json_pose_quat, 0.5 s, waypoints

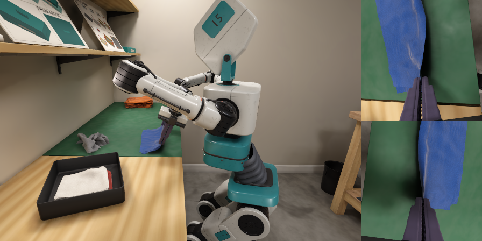R 454 -154 51, 31 22 -93, 84 39 37, 2. L 340 92 53, 40 0 -92, -84 -39 -37, 3. Base. Camera -69 876 443, 35 -88 -31, -92 -38 2
{"right": {"position": [0.454, -0.154, 0.051], "rotation": [0.075, 0.522, 0.831, 0.177], "gripper": 0.002}, "left": {"position": [0.340, 0.092, 0.053], "rotation": [0.113, -0.817, 0.539, -0.171], "gripper": 0.003}, "base": [0.000, 0.000, 0.000]}

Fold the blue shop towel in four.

{"right": {"position": [0.431, -0.164, 0.029], "rotation": [0.074, 0.522, 0.831, 0.176], "gripper": 0.000}, "left": {"position": [0.316, 0.082, 0.032], "rotation": [0.112, -0.817, 0.539, -0.170], "gripper": 0.006}}
